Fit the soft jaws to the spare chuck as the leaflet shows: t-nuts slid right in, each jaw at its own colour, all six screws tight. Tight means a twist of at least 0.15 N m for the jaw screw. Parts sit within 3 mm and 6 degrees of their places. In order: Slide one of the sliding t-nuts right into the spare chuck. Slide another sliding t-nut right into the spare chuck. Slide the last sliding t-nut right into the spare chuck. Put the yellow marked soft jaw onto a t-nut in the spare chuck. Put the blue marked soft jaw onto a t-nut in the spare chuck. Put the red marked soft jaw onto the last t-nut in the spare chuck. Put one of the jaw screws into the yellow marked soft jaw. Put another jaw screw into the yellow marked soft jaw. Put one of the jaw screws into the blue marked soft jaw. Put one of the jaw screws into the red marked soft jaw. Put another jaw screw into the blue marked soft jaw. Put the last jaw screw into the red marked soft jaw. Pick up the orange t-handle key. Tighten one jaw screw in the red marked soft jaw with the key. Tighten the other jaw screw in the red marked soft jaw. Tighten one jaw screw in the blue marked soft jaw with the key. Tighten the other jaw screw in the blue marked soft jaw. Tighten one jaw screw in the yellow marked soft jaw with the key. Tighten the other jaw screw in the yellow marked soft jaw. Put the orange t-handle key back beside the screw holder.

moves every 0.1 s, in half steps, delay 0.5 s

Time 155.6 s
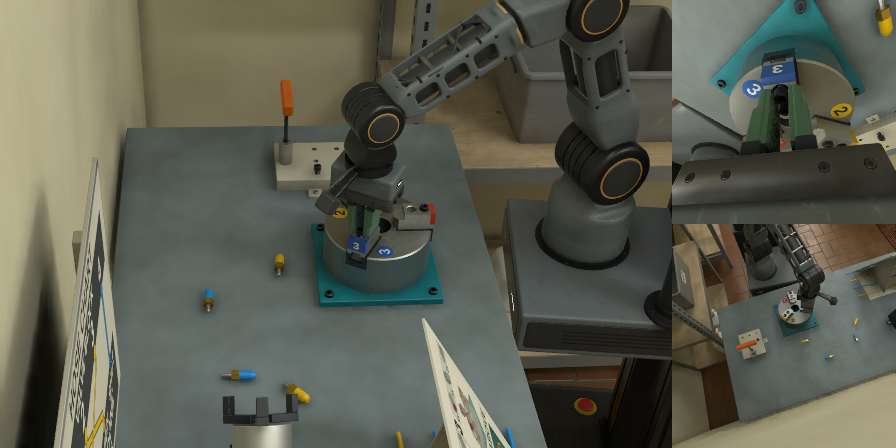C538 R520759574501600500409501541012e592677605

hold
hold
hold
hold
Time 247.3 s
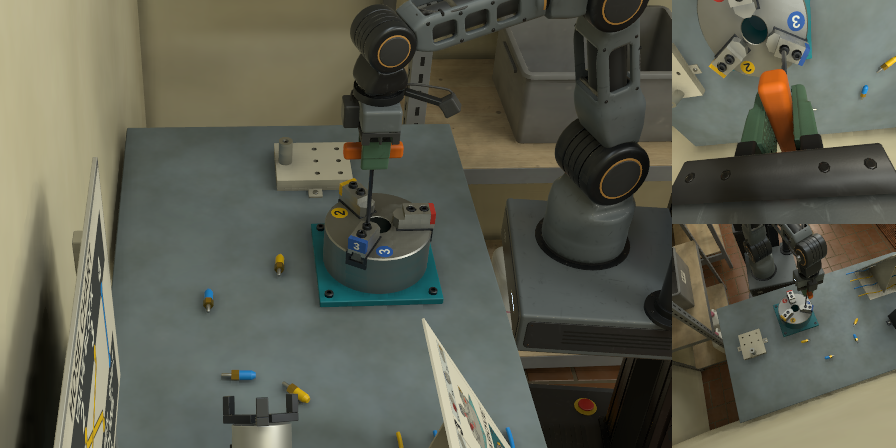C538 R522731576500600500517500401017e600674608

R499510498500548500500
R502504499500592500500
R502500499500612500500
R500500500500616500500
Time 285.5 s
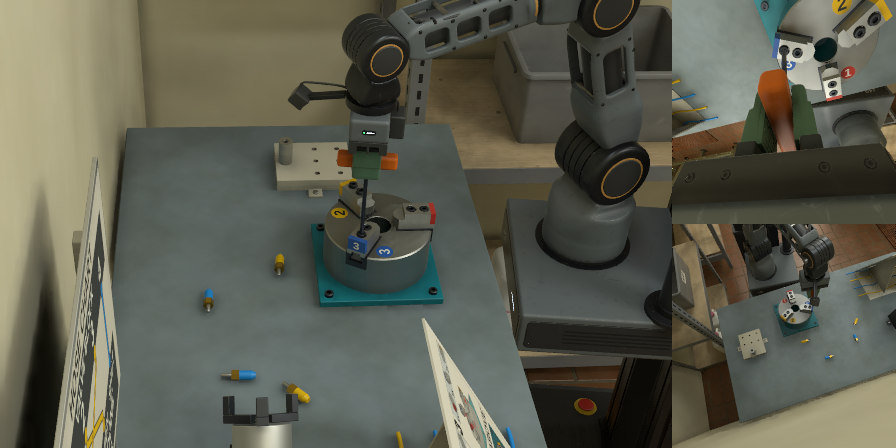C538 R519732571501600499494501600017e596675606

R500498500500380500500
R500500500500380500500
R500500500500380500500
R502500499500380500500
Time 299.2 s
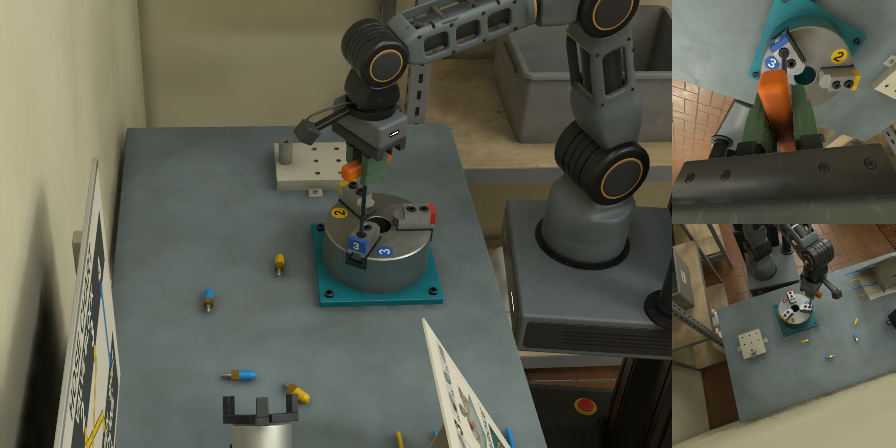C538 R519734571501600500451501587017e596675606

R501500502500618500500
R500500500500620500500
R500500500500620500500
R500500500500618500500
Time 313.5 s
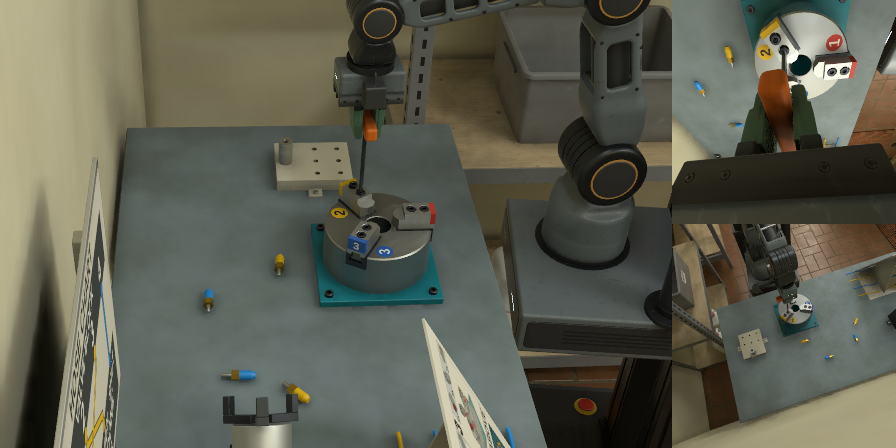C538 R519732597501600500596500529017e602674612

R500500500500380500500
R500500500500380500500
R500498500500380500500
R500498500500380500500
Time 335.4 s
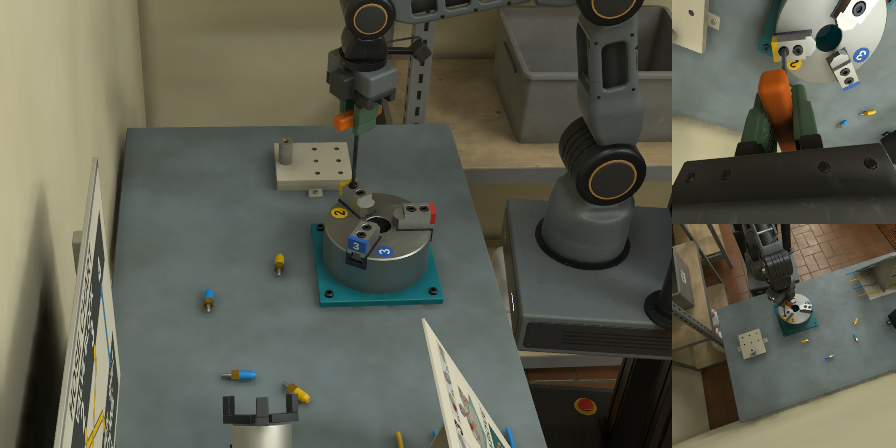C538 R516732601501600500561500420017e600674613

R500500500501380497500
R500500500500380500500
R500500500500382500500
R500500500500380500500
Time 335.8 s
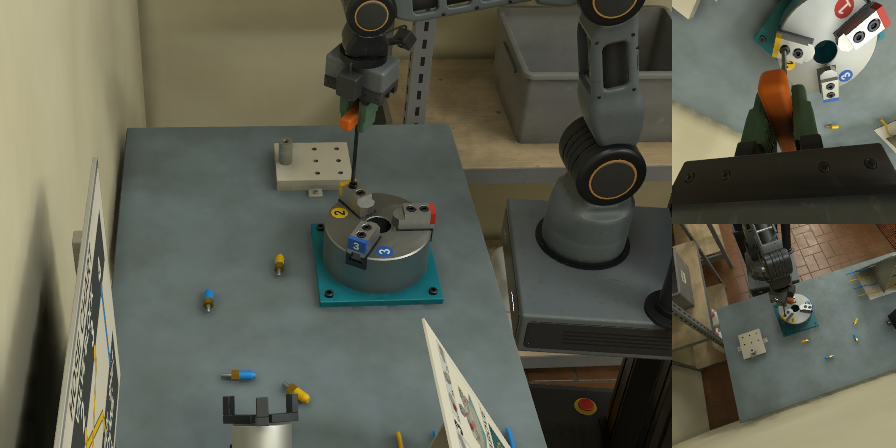C538 R516731601500600500596500470017e600674613

R500500500499380498500
R498500501499382498500
R500500500500380500500
R500500500500380500500
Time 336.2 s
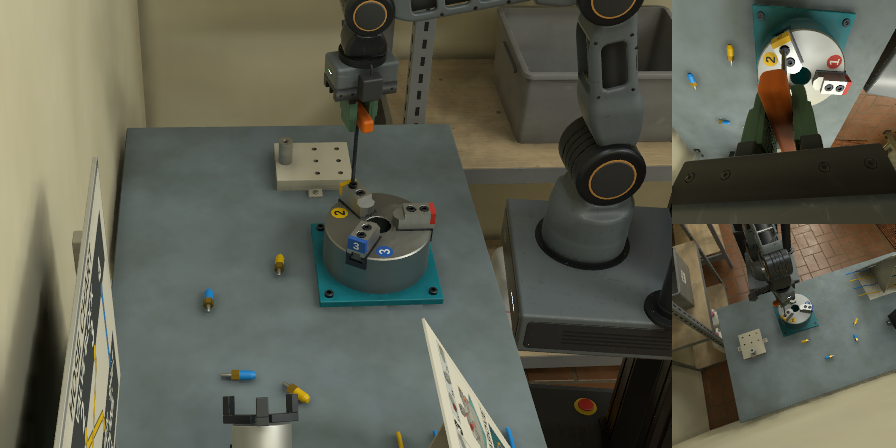C538 R516731601500600500590500545017e600674613

R500500500502380499500
R500500500502380499500
R500500500500380500500
R500498500500378500500
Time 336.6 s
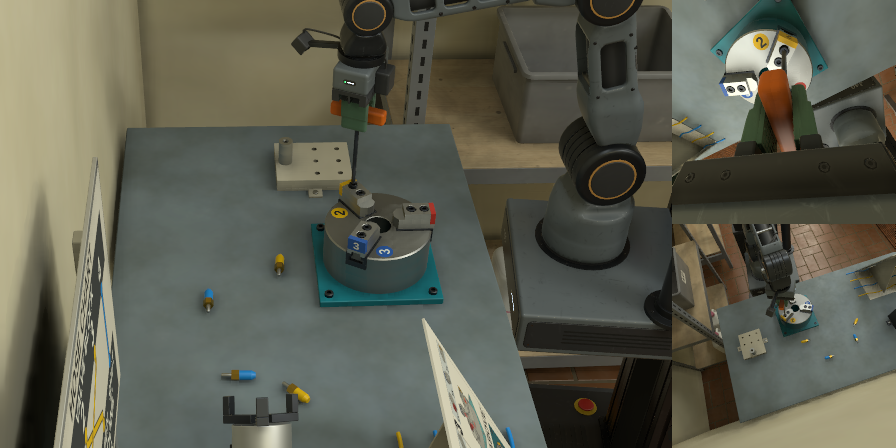C538 R516731601501600499524501597017e600674613

R500500500500380500500
R500500500500380500500
R502500499500380500500
R500498500500380500500
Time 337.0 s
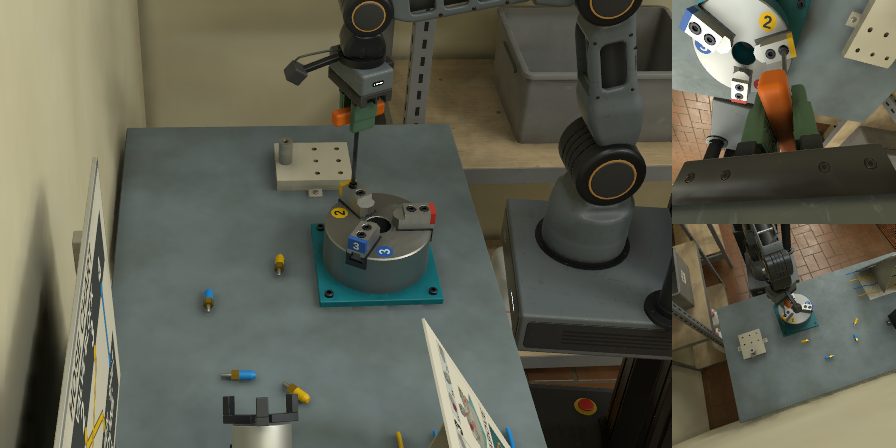C538 R516732601501600500440500580017e600674613

R500500500500380500500
R500500500500380500500
R501502502500380500500
R501502502500388500500
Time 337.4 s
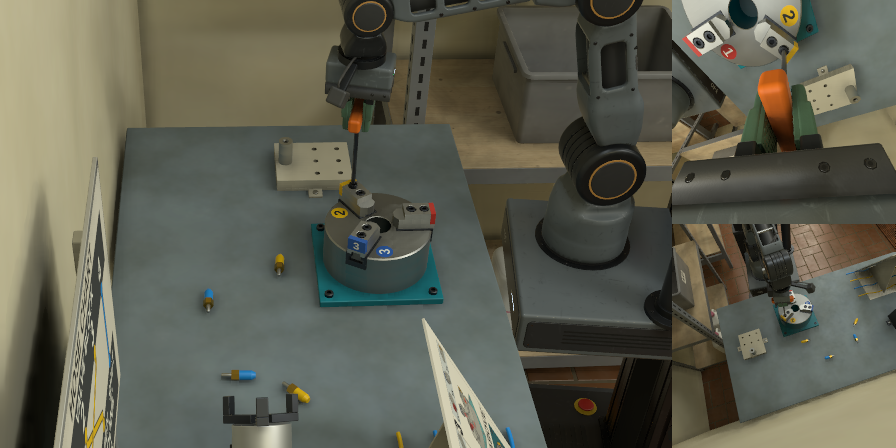C538 R516732601501600500400501505017e600674613

R500504500500428500500
R500506500500482500500
R500504500500546500500
R500502500500594500500
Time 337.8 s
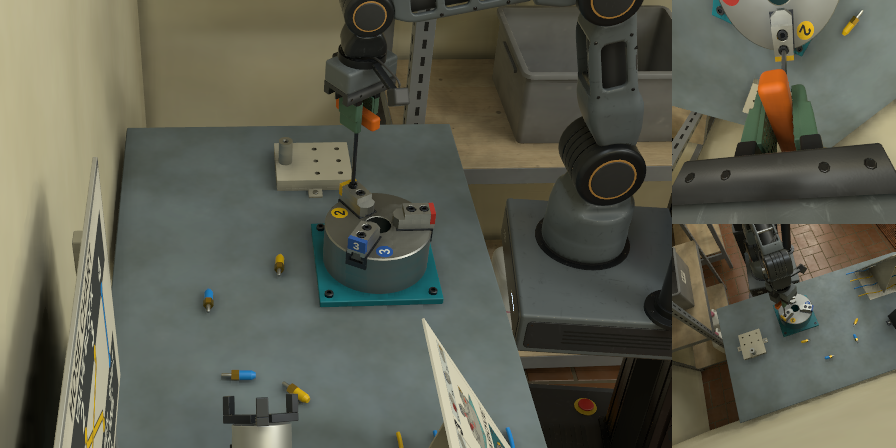C538 R516732601500600500441500419017e600674613

R500500500501616502500
R500500500500622500500
R498500501500622500500
R498500501500622500500
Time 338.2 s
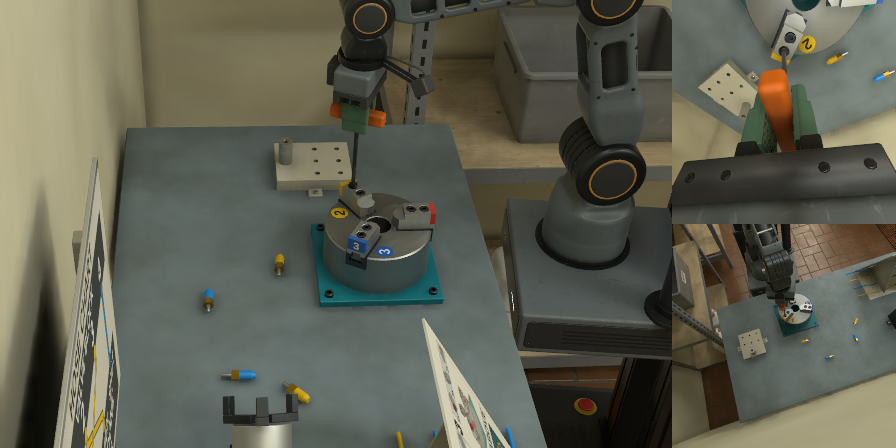C538 R516733601500600500463500407017e600674613

R500500500500622500500
R500500500500622500500
R500500500500622500500
R500500500500624500500
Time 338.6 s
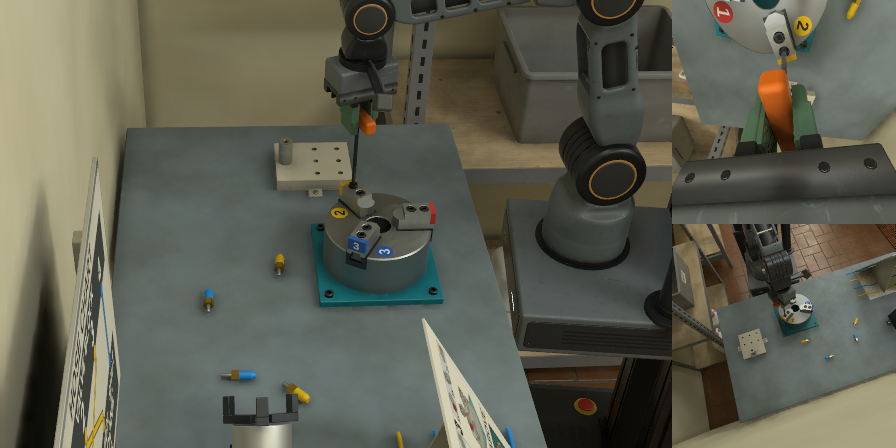C538 R516733601501600500403501476017e600674613

R500500500500624500500
R500500500500622500500
R500500500500622500500
R500500500500622500500
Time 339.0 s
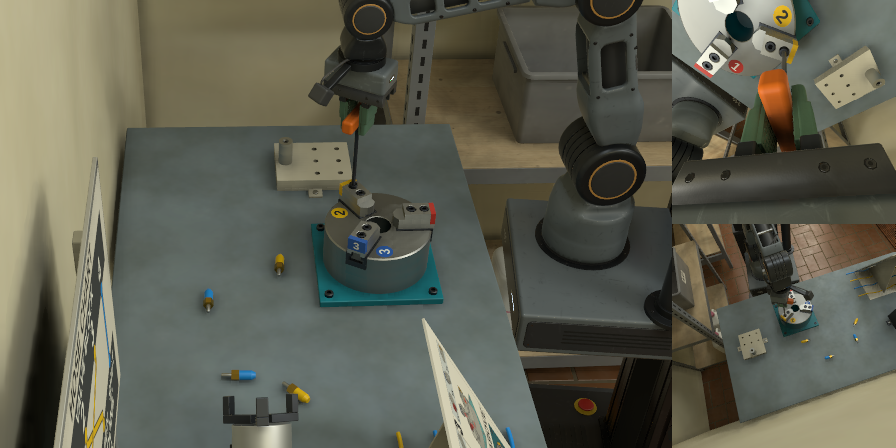C538 R516733601501600500414501551017e600674613

R501500502500624500500
R501500502498624501500
R501500502500624500500
R500500500500624500500
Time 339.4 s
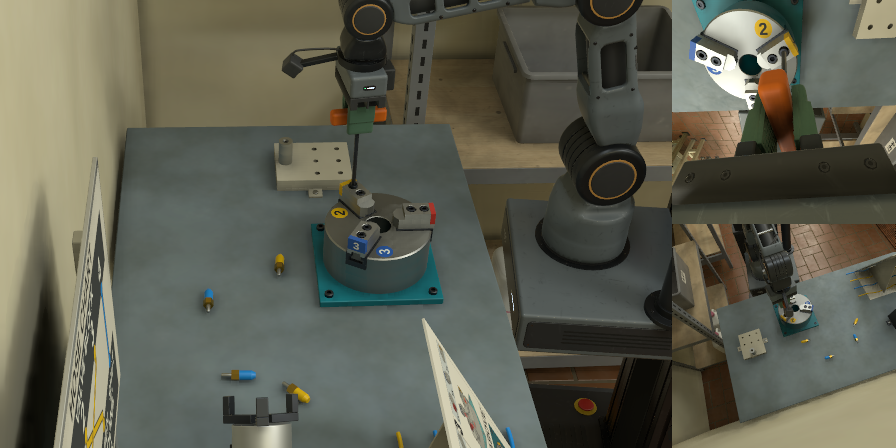C538 R516733601501600500486500599017e600674613

R500500500500622500500
R500500500501622502500
R500500500501622502500
R500500500500622500500
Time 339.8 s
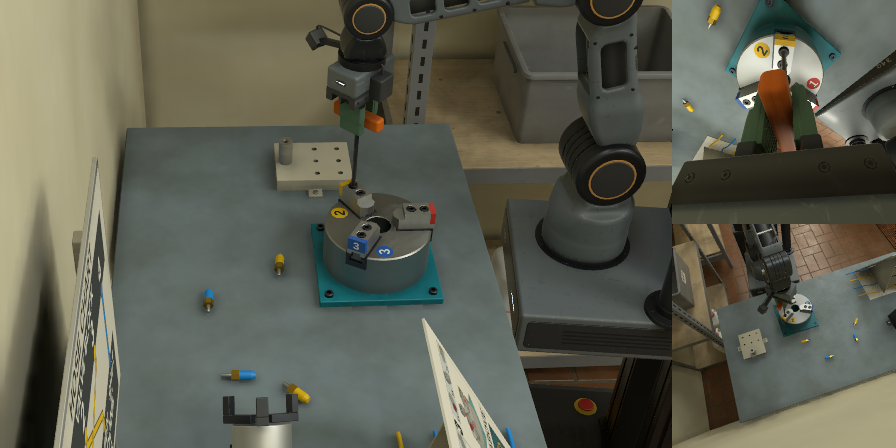C538 R516733601501600499577500564017e600674613

R500500500500622500500
R500500500501616502500
R500500500501574502500
hold
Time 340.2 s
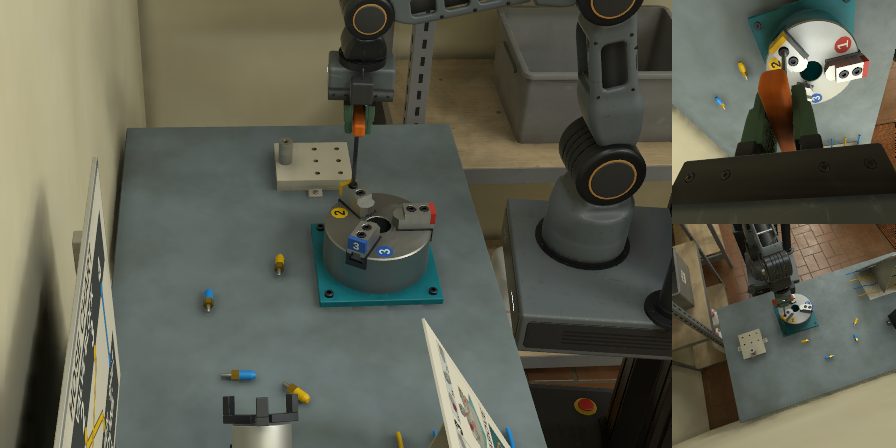C538 R516733601500600500598500479017e600674613

R498500501500504500500
hold
R498498501500498500500
R500494500501486502500
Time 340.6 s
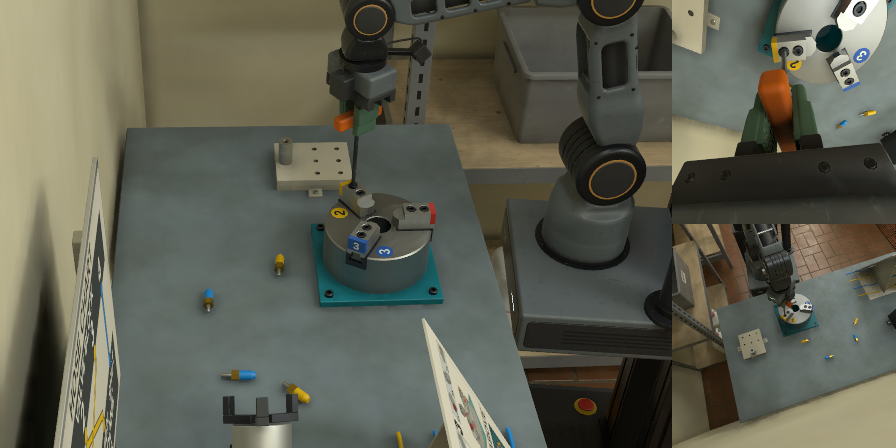C538 R517733601500600500557500418017e600674613

R500490500501468502500
R501490502501432502500
R499496503500400500500
R500500500499384498500
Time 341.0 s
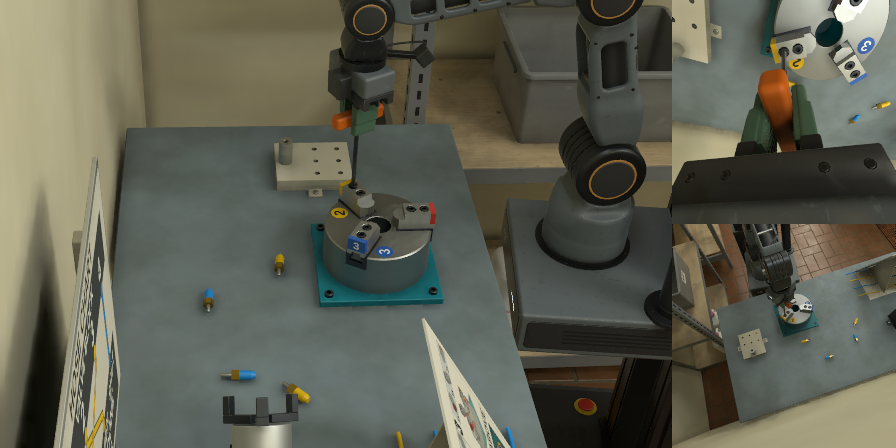C538 R516733601501600500556499417017e600674613

R500500500501382497500
R500500500500382500500
R500500500500380500500
R500500500500380500500
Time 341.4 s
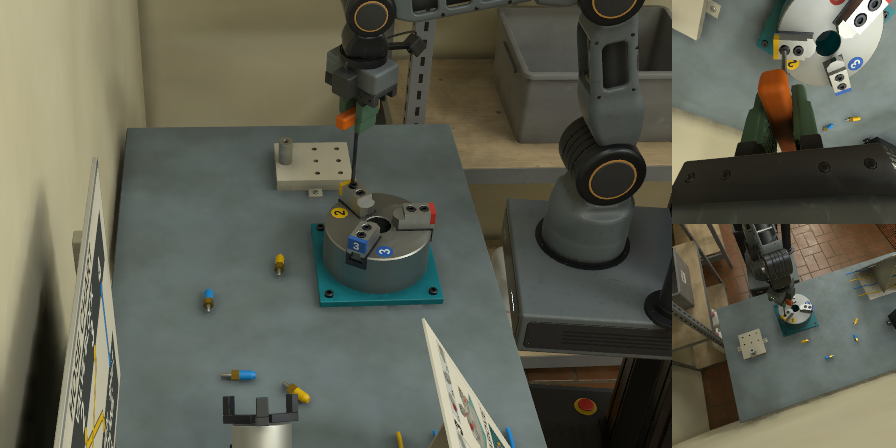C538 R516732601500600500581500442017e600674613

R500500500500380500500
R500500500500382500500
R500500500502380499500
R499500498502380499500
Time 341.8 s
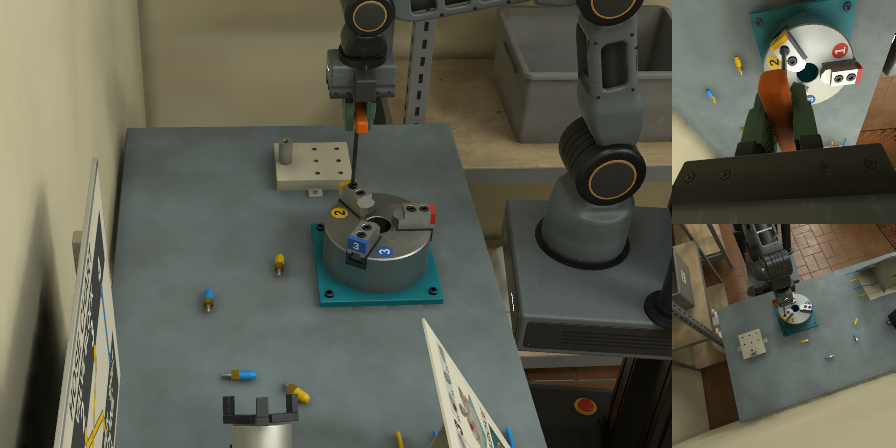C538 R516732601500600499597500524017e600674613

R499500498499380498500
R500498500499380498500
R501500502500380500500
R500500500500380500500
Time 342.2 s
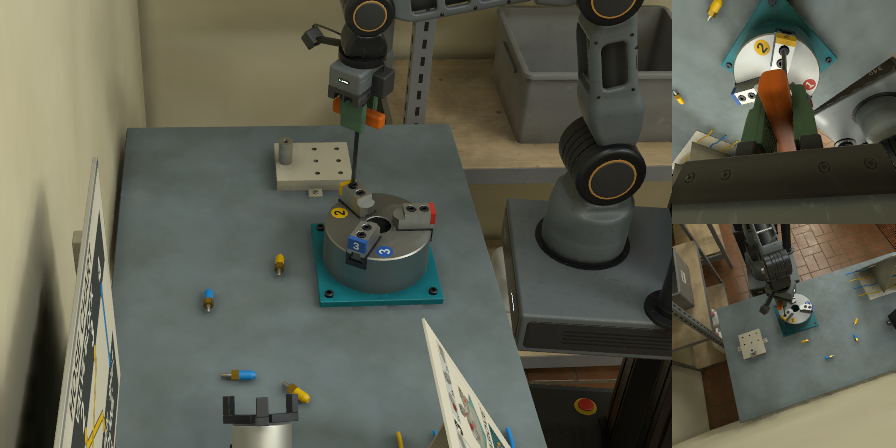C538 R516732601500600500534500594017e600674613

R500500500500380500500
R500500500500380500500
R500500500500380500500
R500498500500380500500
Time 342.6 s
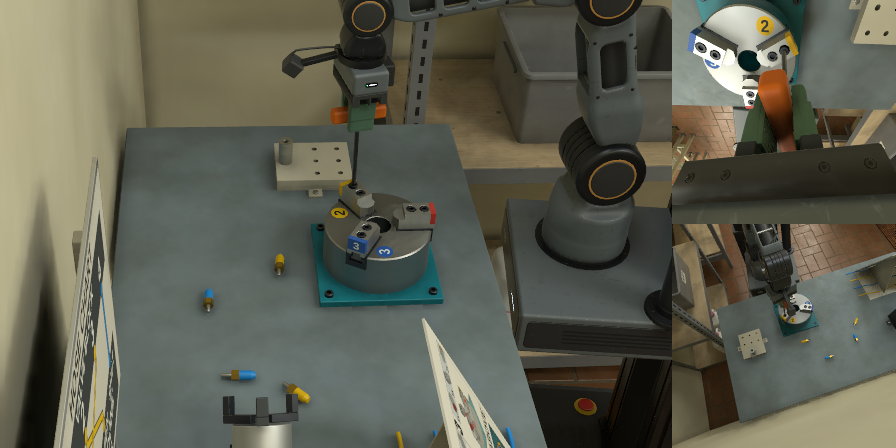C538 R516732601501600500449501586017e600674613

R500500500500380500500
R500500500500380500500
R500500500500380500500
R500500500500380500500
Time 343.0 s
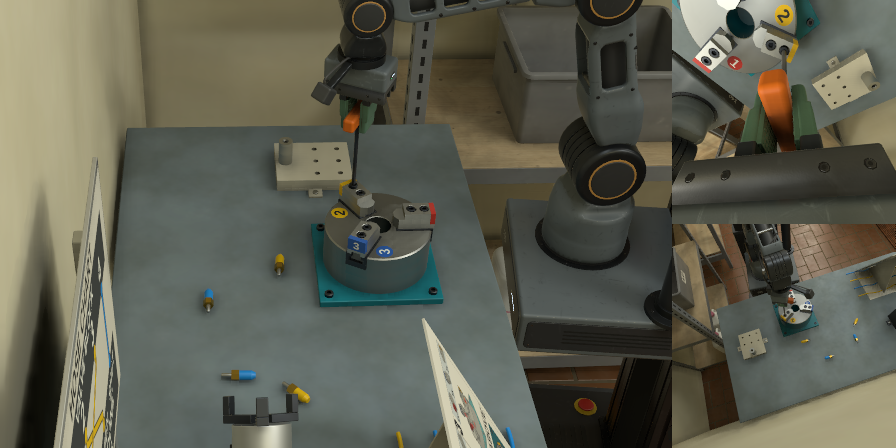C538 R516732601501600500401501516017e600674613

R501502502500388500500
R501504502500428500500
R500506500500480500500
R500504500500544500500
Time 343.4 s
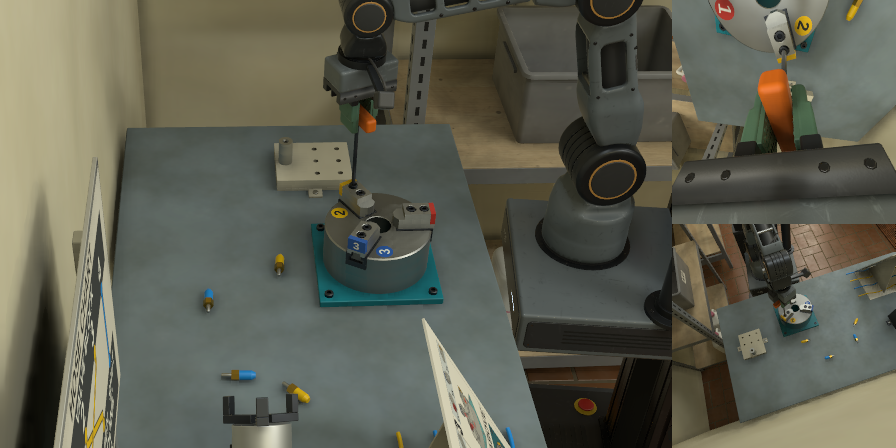C538 R516732601501600500425501434017e600674613

R500502500501594502500
R500500500501618502500
R500500500500622500500
R498500501500624500500
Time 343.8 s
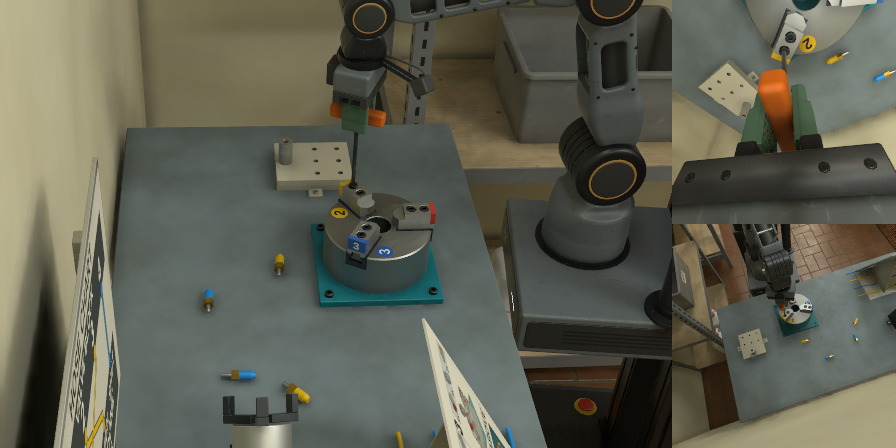C538 R516733601501600500467500405017e600674613

R498500501500622500500
R500500500500622500500
R500500500500622500500
R500500500501622502500
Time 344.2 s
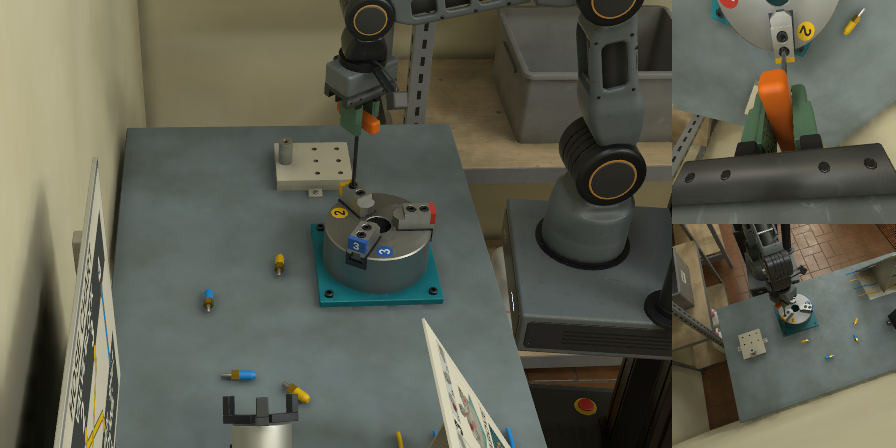C538 R516733601500600500416500445017e600674613

R500500500500622500500
R498500501500622500500
R499500503500624500500
R501500502501622502500
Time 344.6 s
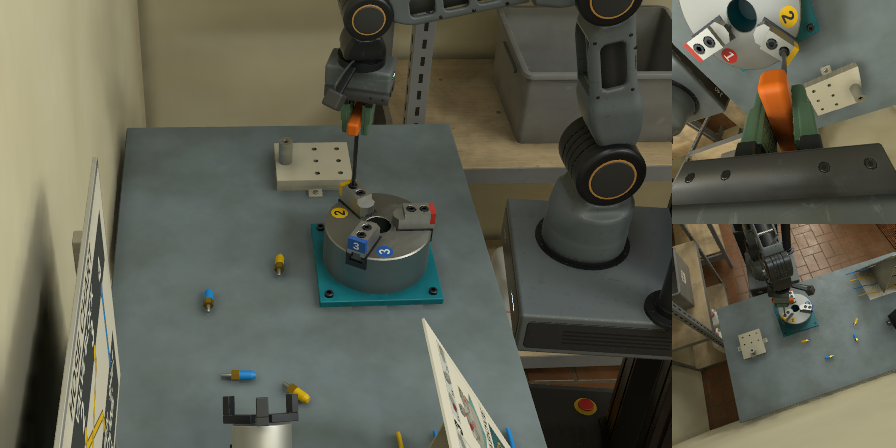C538 R516733601501600500409501542017e600674613

R501500502501622502500
R500500500500622500500
R498500501500624500500
R500500500501624502500
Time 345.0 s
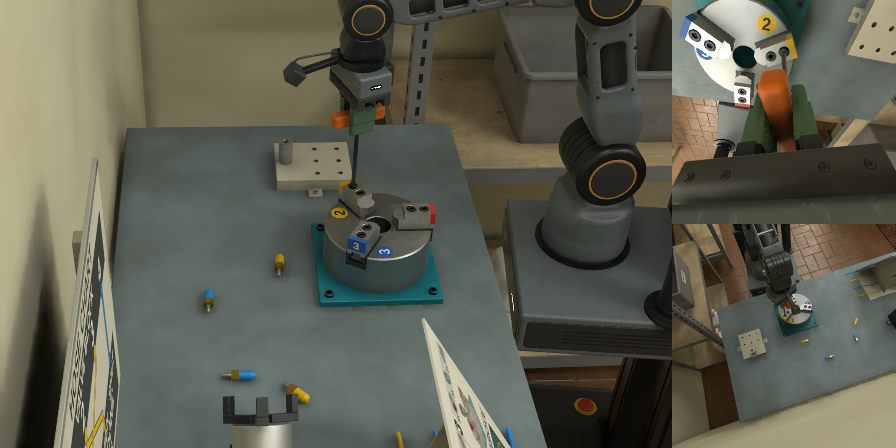C538 R516733601501600500465500594017e600674613

R500500500501622502500
R501500502501622502500
R501500502501624502500
R500500500501624502500
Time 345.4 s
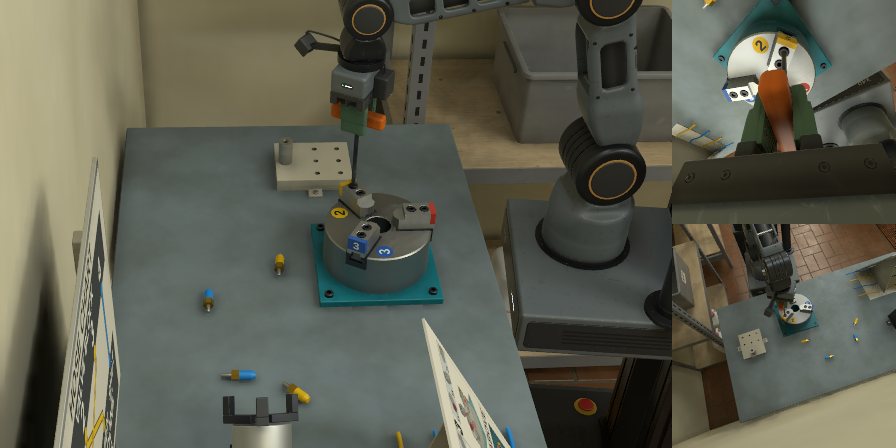C538 R516733601501600500552500586017e600674613

R500500500500622500500
R498498501500622500500
R500498500501612502500
R500494500501560502500
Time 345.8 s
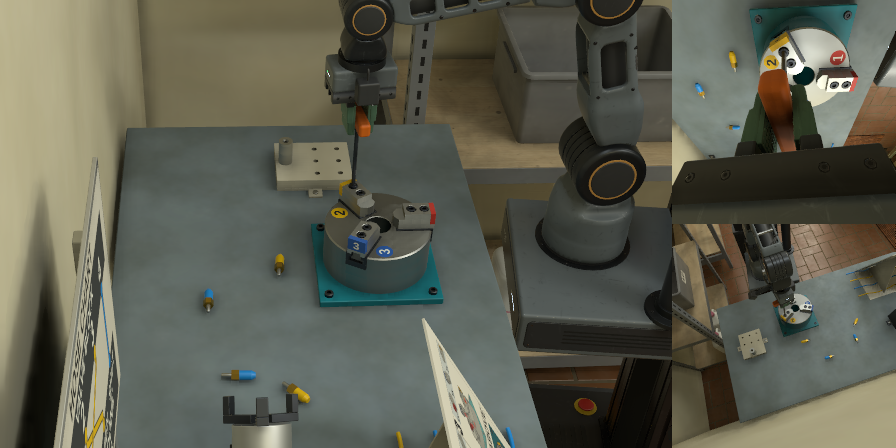C538 R516733601500600500600500502017e600674613

R501490502501496502500
R499490503500438500500
R500498500500400500500
R500500500500384500500
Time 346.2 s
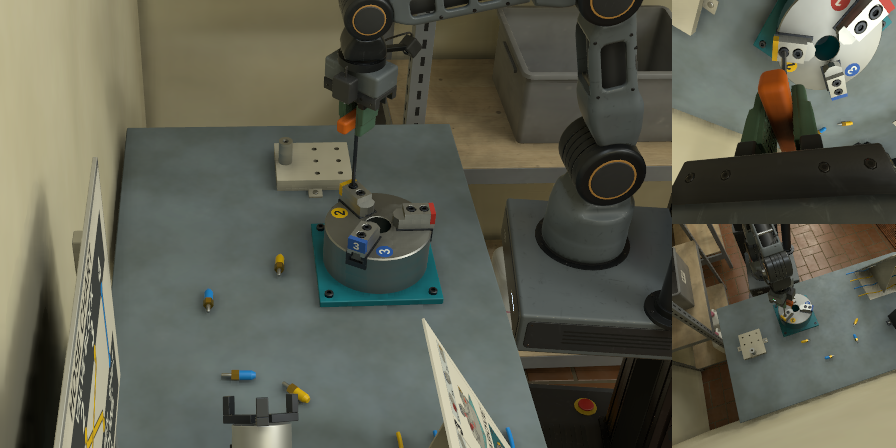C538 R516733601501600500573499431017e600674613

R500500500500380500500
R500500500500380500500
R500500500501382497500
R500500500502382499500
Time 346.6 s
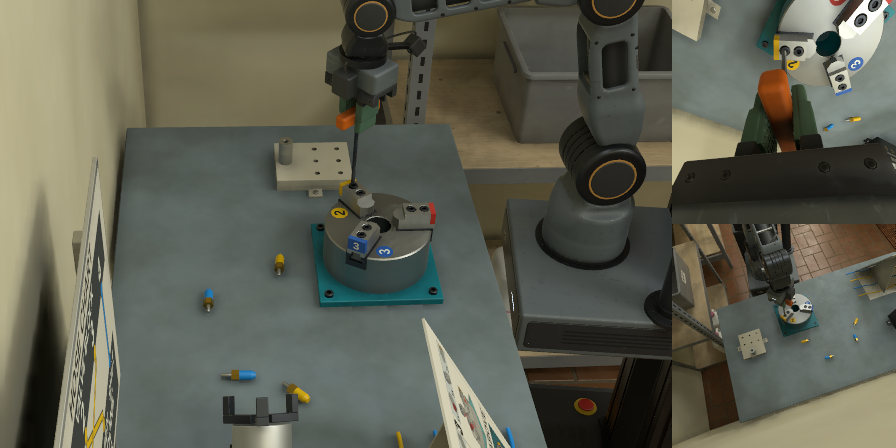C538 R516732601500600500581500441017e600674613

R500500500500380500500
R500500500500380500500
R500500500499380498500
R500500500500380500500
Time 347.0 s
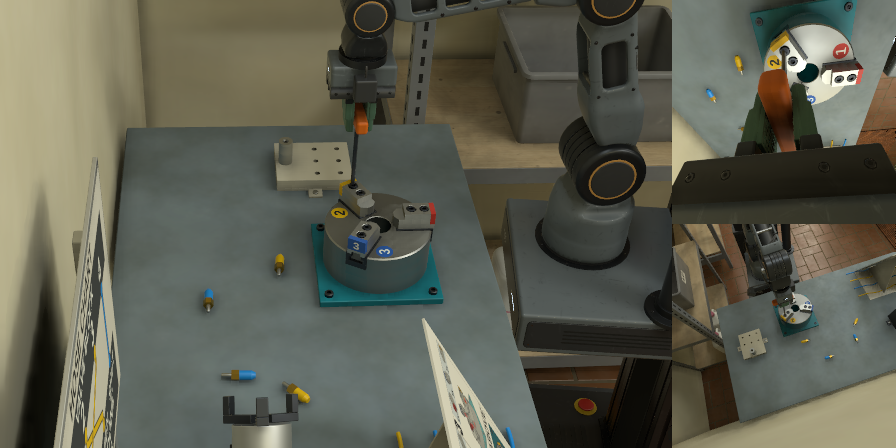C538 R516732601500600500594500535017e600674613

R500500500500380500500
R500498500502382499500
R499498498502380499500
R499500498500380500500
